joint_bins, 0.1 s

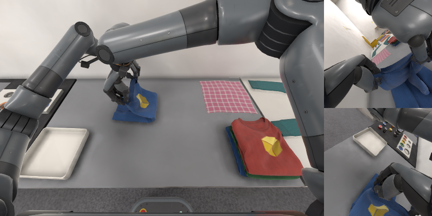R joints 115 27 -94 92 121 -56 -12, 477 143 923, -1 -33 -94, -1 94 -33, 0, tips 18 45 120, 25 59 125, 6 58 124, -13 52 121. L joints 51 48 -26 84 109 -80 -56, 620 135 924, 4 -30 -95, 0 95 -30, 0, tips 18 -45 120, 25 -61 126, 6 -59 125, -13 -53 121. Torso joints 541. Base. Head 0 50. Camera 127 1 1292, 64 0 -77, 0 -100 0

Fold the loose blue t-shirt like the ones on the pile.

128 115 127 115 128 123 128 0 128 128 128 128 128 128 128 128 128 128 128 128 122 129 132 124 132 127 120 0 128 128 128 128 128 128 128 128 128 128 128 128 128 128 128 128 128 128
